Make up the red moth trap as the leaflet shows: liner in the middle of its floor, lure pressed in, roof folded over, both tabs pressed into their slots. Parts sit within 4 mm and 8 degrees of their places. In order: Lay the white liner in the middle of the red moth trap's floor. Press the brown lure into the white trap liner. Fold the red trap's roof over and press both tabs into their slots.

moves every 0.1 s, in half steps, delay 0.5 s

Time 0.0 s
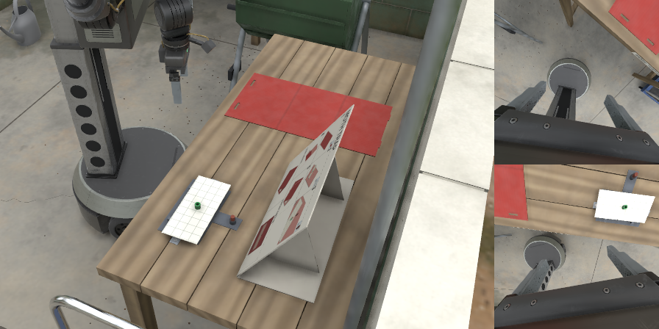C545 R459704530500600500496500400110e397622530 L456710657500600500496500400110e471627716

hold
B503500496
B510500485
B520499469
R503502497 B530499453
R502504495 B537498443
B543498435
L499500497 B547497429
R498500499 B548497427
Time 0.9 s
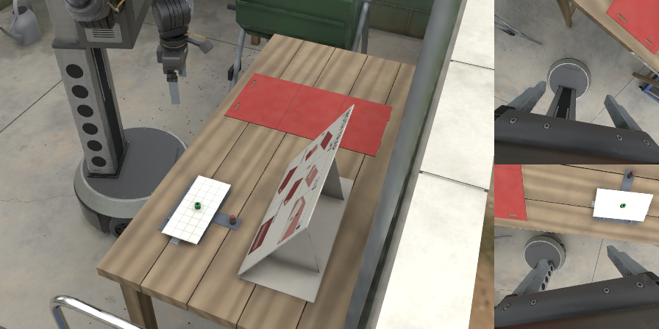C545 R458703528500600500493500400110e397622530 L458710655500600500493500400110e474627715

B547497429
B542497437
B536498444
B528499458
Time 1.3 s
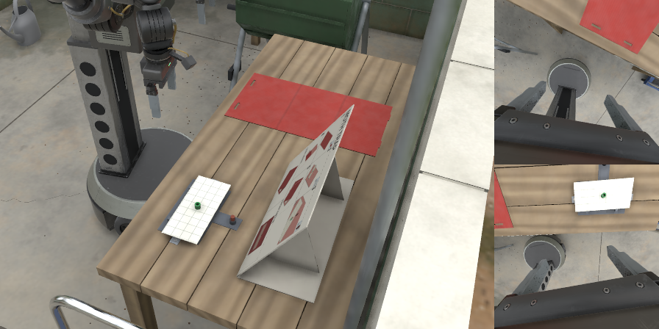C545 R449704514500600500476500403110e389622527 L472710638500600500476500403110e495627697

R498496505 L498498505 B519499472
R502496505 B509499485
R503498503
L498498505
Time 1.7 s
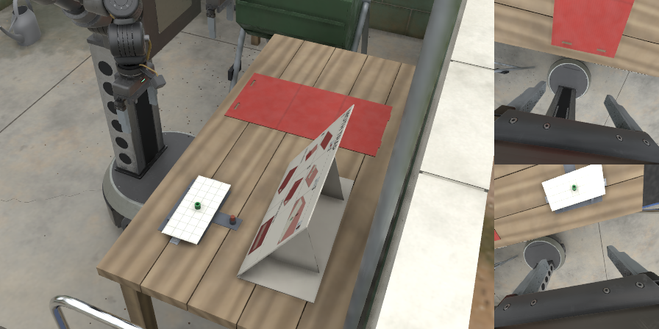C545 R435704499499600500456500410110e379622524 L484710616500600500457500410110e519627669

hold
hold
hold
R488494488499500487460 L512500499500478500500e495486511 B500500500
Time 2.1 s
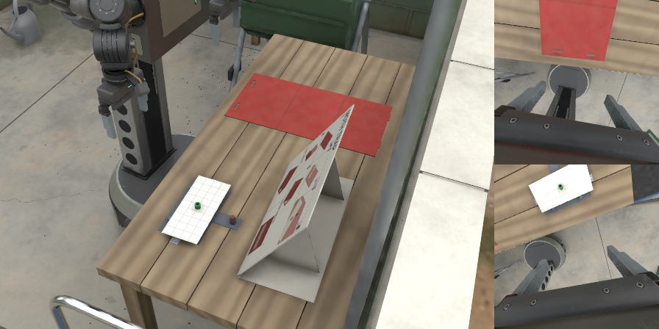C545 R431704495500600500450500413110e375622524 L487710608500600500450500413110e527627655

R475486478499500473460 L522500499500452500500e499484517
R465480467497498459460 L533500500500426500500e509494519
R461480460495496454460 L538502498500410500500
R469478457493494453460 L547504497500402500500e519508517
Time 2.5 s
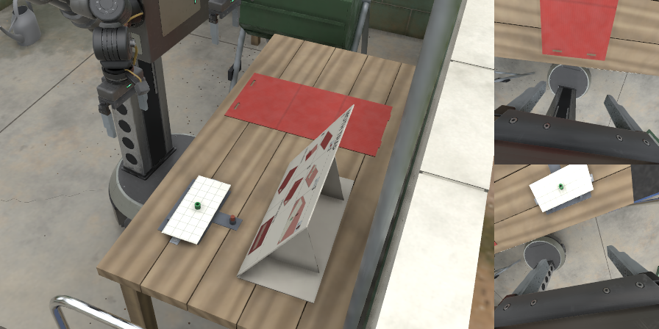C545 R430704495500600500450500413110e375622524 L486710609500600500450500413110e527627655

R478478462491494457500 L552504497500402500500e509496519
R490484465489492456500 L553504500500402500500e511498520
R501494468489490456500 L550504501500402500500e517508516
R530516472494484460500 L546506501502402501500e516510514
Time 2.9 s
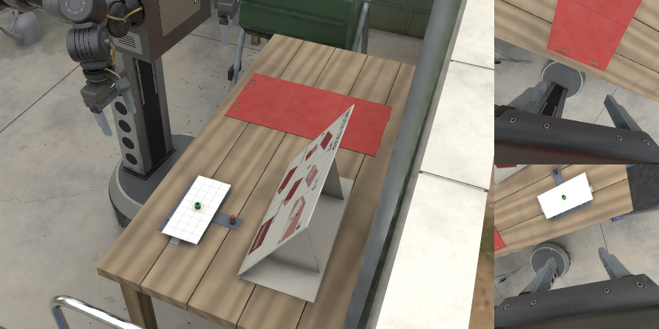C545 R426701491519598499452508413073e362628525 L491710609500600500483500401110e527626658

R563536478498476466500 L548506500502402501500e509500515
R590554490503470475500 L549508498503402499500e509502513
R603562505504468482500 L551508499501400498500e517510512
R604564518507468490500 L548510500500400500500e522518510
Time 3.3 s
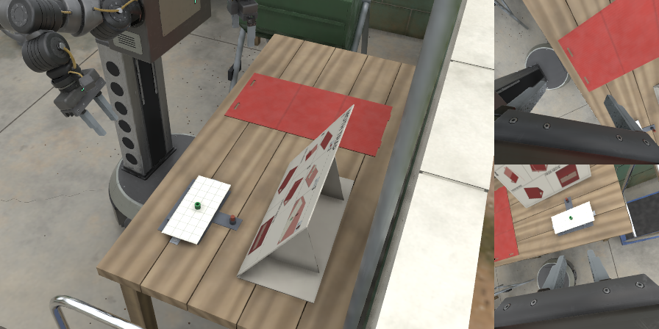C545 R422698483548587495460517410040e343645528 L501711609500600500548500412110e530626661

R602562526507470494500 L548510500500402500500e511506514
R599562534505470498500 L548510500500402500500e509504513
R596564539504470500500 L548510500502402501500e513512510
R594564544504470500500 L548512500502402501500e521522507
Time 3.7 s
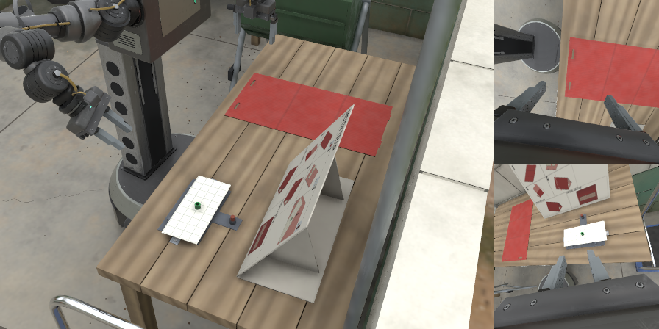C545 R434706480566575505480523405040e340661522 L510712608499600501592501460110e533627664

R593564551504470502500e614606451 L548516500502402501500e513512506
R593560557503468503500e610572464 L548518500503400499500e511510505
R590558563500468504500e607542471 L548516500503400499500e515516505
R589556564498466505500e607524478 L548518502502402501500e518520504
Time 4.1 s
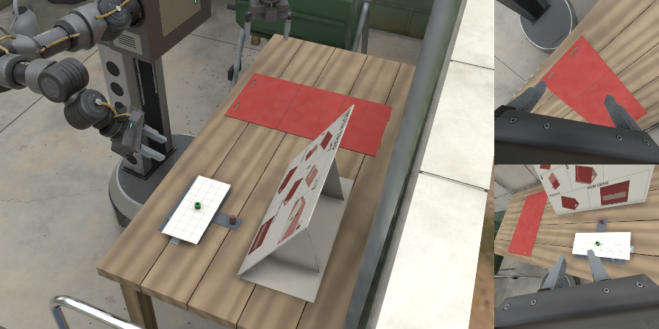C545 R454718485566572522501528404040e354674508 L519714608498600501597502526110e536629667

R588552564493464506500e609510483 L550520501502402501500e513514506
R582542552483462508500e616492486 L548522500502402501500e514518504
R571530532472462509500e615474493 L548522500502402501500e517526501
R547512499462466511500e598452496 L546524501502402501500e517526501
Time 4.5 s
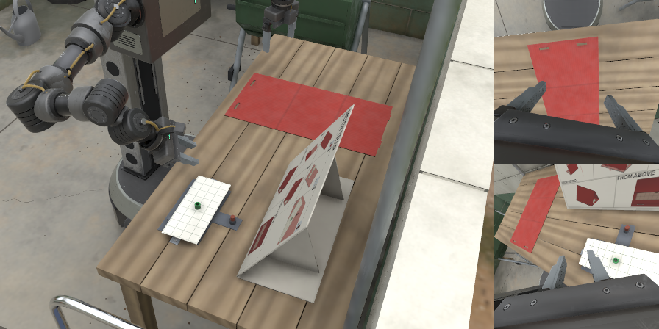C545 R472730495559572537521531407040e376694498 L528717608497600501560501580110e539632668

R518500469458472516500e572430500 L548526502504400502500e512520499
R486494439456478520500e541414501 L548526500504402502500e513524499
R459496420457484522500e520408505 L548526500503402499500e518532499
R434502407458488529500e507410508 L548530500503402499500e518534499
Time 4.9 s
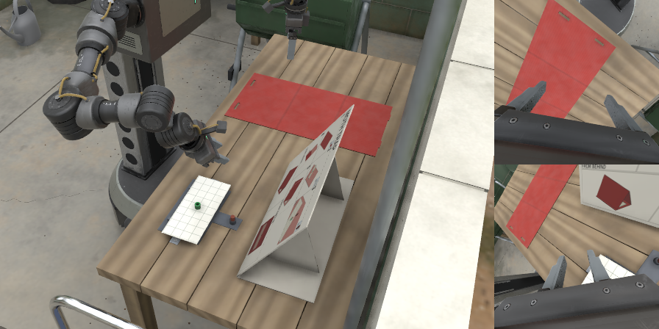C545 R488740506545577545542526413040e397696494 L538721608496600500498500600110e542636669

R418510404460490535500e507420510 L548530500502400501500e512526497
R410520411465492535500e507440510 L548530500502402501500e512528497
R415532425470494533500e506460507 L548532500502402501500e517536497
R443546452481496522500e506480505 L547534499502402501500e519542497
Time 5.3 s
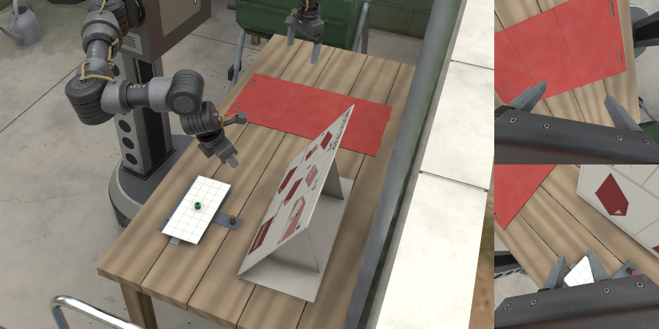C545 R491741499529592528556508418040e412684494 L548726608495600499437497577110e545640669

R472552479e508496501 L548534500501400503500e513532495
R495540498e504500500 L548536500501402503500e510530493
R499518502e504494502 L550536501502400501500
Re502496501 L548536502502402501500
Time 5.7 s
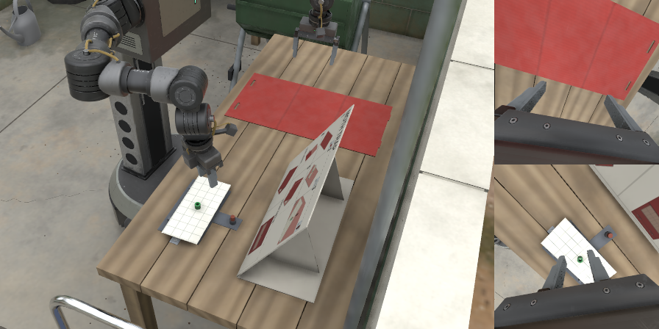C545 R476743481507600506561500421040e414669495 L557732608496600498403496522110e548646668

L545534503500408500500
L539528502500424500500
L528520502500444500500
L514510502500468500500
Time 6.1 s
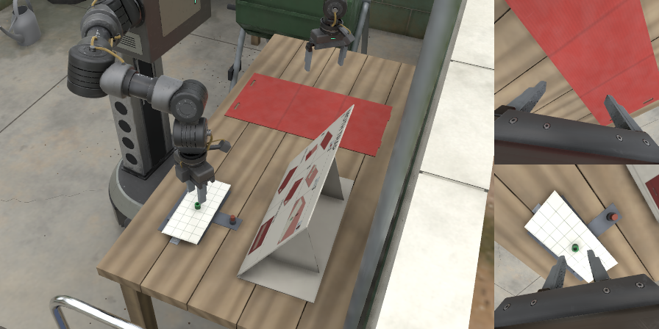C545 R470751477500600500562500422040e415667496 L566739607496600497410495457110e551653668

hold
hold
hold
R500516500500500500490
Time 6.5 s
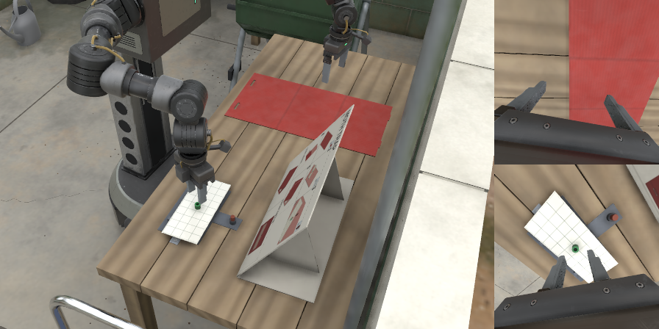C545 R471751477500600500562500422040e415666496 L575745608498600495448495415110e553662666

R499530502
R498542504
R501542503
R501538503
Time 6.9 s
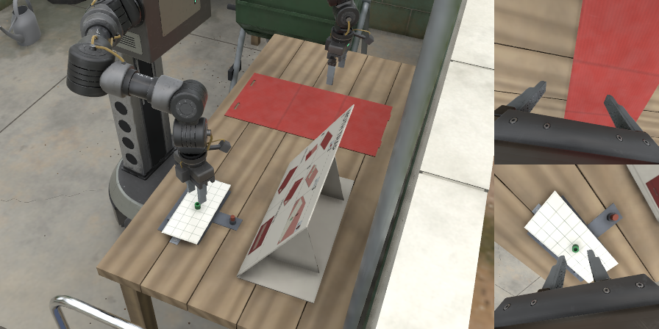C545 R470751477500600500562500422040e415666496 L576746608498600495457495410110e554664666

R501530503
R501518503
hold
hold
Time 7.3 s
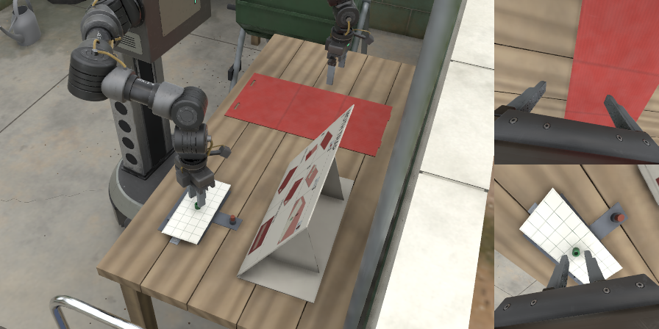C545 R470757477500600500562500421030e415669496 L576746608498600495457495410110e554664667

R500498500500500500470
hold
hold
hold
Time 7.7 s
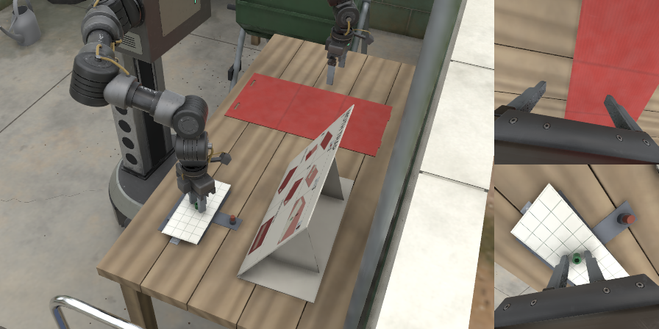C545 R470762478500600500562500422030e416672495 L576746608498600495457495410110e554664667

hold
hold
R501472507
R507446519
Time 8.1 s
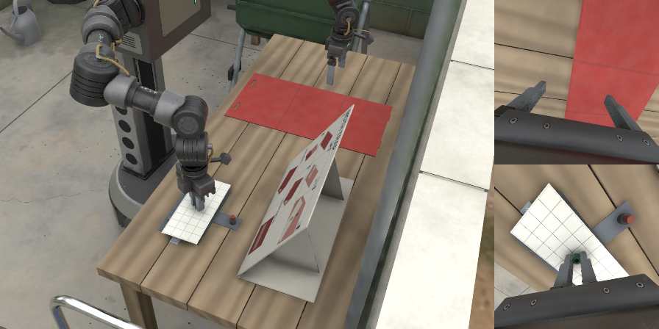C545 R470762478500600500562500422014e416672495 L576746608498600495457495410110e554664667

R521440551e506466507
R533456583e518470508
R543478605e531476509 L502500501
R546492613e544474513
R547500615e552474517
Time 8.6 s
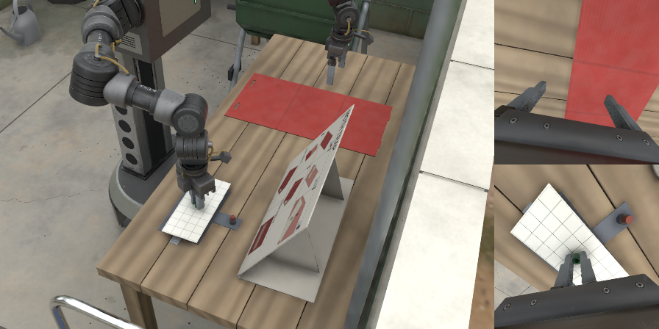C545 R471759478500600500562500422014e416672495 L576746608498600495457495410110e554664667

R545500615e560484518
R544500616e565490521
R544500616e574490527
R546500617
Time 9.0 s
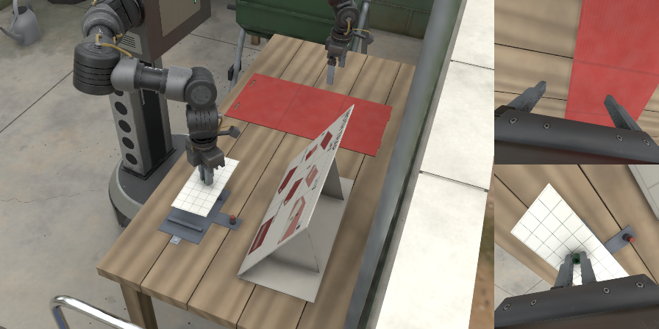C545 R477752494500600499562499421014e418666497 L576746608498600495457495410110e554664666

R547500615
R546500613
R546500613
R545498615e585492554
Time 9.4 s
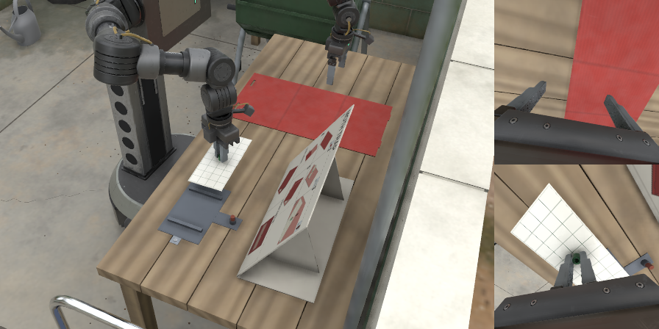C545 R486752516500600499562500421014e430662500 L576746608498600495457495410110e553664666

R545500615500502500500e588492564
R547500615e587494570
R548500614e585498575
R545500615e580500580
